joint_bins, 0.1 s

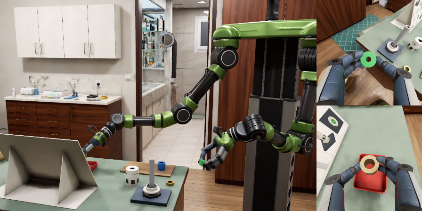R joints 43 32 59 44 -46 67, 654 -711 889, 42 -61 -67, -83 -56 0, 31, tips 0 -24 144, 12 24 146, -12 25 146. L joints -18 7 109 48 -76 67, 594 -50 982, 70 -35 -62, -45 -89 0, 24, tips 0 21 145, 12 -20 146, -12 -20 146. Torso joints 628. Base. Camera 1543 442 1399, -78 -59 -18, -60 80 1

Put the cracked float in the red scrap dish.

127 131 114 134 135 119 33 128 128 128 128 128 128 128 128 128 128 128 128 128 128 128 18 128 128 128 128 128 128 128 128 128 128 128 128 128
